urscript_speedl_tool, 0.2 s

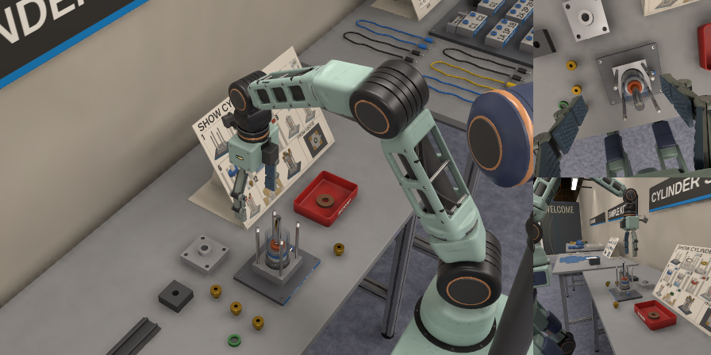R -31 1061 1095, 1 100 1, 57 -1 82, 100. Camera 1289, -1 67 74, 100 1 0

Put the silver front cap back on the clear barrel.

speedl(in_tool([0.187, -0.072, 0.084, 0.00, 0.00, 0.00]), a=5)
rq_move(71)
